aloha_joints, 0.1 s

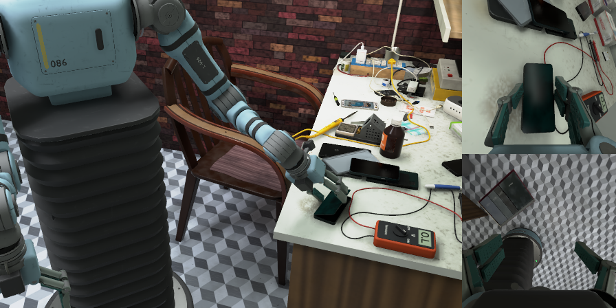R joints 34 0 81 0 -115 0, 454 -212 820, 0 0 -100, 0 -100 0, 120. L joints 3 31 89 -10 -86 -50, 343 534 768, 10 66 -74, 74 45 50, 57. Torso joints 336. Camera 1095 -143 1476, -76 39 -51, 45 89 1
[0.050, 0.548, 1.554, -0.177, -1.493, -0.868, 0.48, 0.589, 0.000, 1.416, 0.000, -2.005, 0.000, 1.00, 0.336]

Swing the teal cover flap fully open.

[0.027, 0.543, 1.574, -0.203, -1.474, -0.838, 0.47, 0.588, 0.000, 1.418, 0.000, -2.006, 0.000, 1.00, 0.336]
